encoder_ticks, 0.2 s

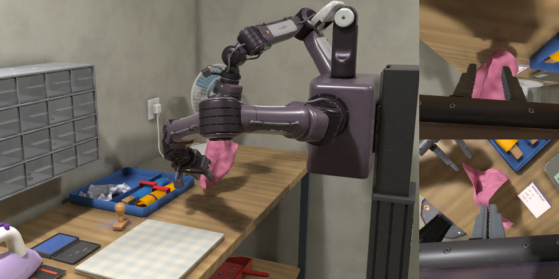R joints 147 18 -115 107 -63 40 -49, 443 -20 1085, 17 8 -98, 76 -65 7, 2. L joints 107 57 -120 107 -32 38 62, 463 90 912, -10 -76 -64, 100 -7 -7, 37. Torso joints 648. Base. Camera -156 1450 1405, 39 -89 -24, -92 -40 -1
3720,2258,739,3263,1335,2505,1486,2,3267,2692,678,3265,1685,2485,2752,37,648,0,0,2048

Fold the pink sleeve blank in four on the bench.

3721,2258,740,3264,1335,2505,1488,0,3238,2674,686,3266,1709,2455,2760,36,648,0,0,2048
